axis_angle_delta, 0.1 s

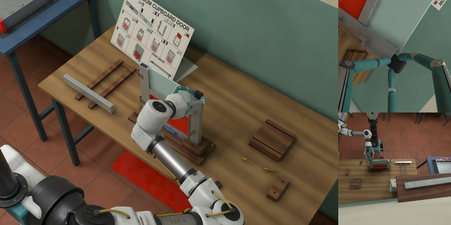R 675 -52 344, 85 4 -53, 53 2 85, 22, tips 0 -15 200, 19 4 202, -17 3 201. Base. Camera -183 -604 1569, 48 38 -79, 62 -79 0

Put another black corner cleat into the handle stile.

position: 0.0 -0.1 -0.3; rotation: 0.76 0.64 -0.13 0.1; gripper: 0.7; thumb: 0.0 0.0 0.1; index: -2.4 -0.4 -0.7; middle: 2.4 -0.2 -0.7
base: 0.0 0.0 0.0
